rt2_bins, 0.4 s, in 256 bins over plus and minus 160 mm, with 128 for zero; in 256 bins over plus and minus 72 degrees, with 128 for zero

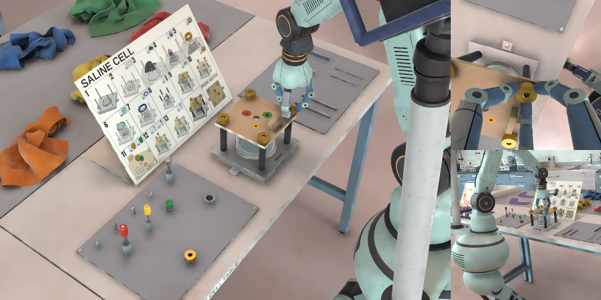R 366 -129 134, 0 0 -100, -97 22 0, 24, tips 0 -19 147, 18 11 147, -17 10 147. Base. Camera -181 870 1100, 43 -57 -70, -80 -60 -1

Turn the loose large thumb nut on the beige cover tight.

0 128 128 128 128 128 151 203 128 119 131 139 135 132 117 136 133 128 128 128
